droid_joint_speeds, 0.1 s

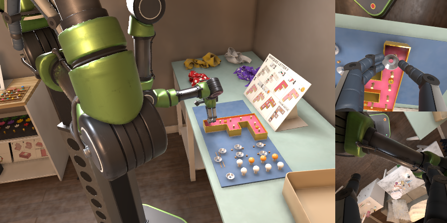R joints 29 79 128 20 115 -14, 234 -343 1600, 0 0 -100, 100 0 0, 126, tips 0 -75 146, 12 74 147, -12 74 147. L joints 47 -16 104 -38 -82 -98, 234 472 889, 2 -2 -100, -58 81 -3, 27, tips 0 23 145, 12 -22 146, -12 -20 146. Torso joints 791. Base. Camera 625 -626 1736, -42 71 -56, 89 45 -9

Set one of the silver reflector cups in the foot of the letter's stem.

[0.00, 0.00, 0.00, 0.00, 0.00, 0.00, 0.00, 0.000, 0.000, 0.000, 0.000, 0.000, 0.000, 0.000, 0.000, 0.000, 0.00, 0.00, 0.00, 0.00, 0.00, 0.00, 0.91, 0.000, 0.000, 0.000, 0.000, 0.000, 0.000, 0.000, 0.000, 0.000, 0.000, 0.000, 0.000, 0.00]
